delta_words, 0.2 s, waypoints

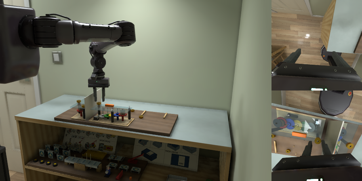R -203 375 1235, 0 100 0, -100 0 4, 32. L -800 207 1456, 0 100 0, 95 0 -32, 110. Base. Camera 497, 0 25 97, 100 0 0

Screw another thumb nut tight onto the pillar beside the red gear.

R right 110 up 2 away 45 ccw 44 open 4 L right 0 tipaway 0 B500500500
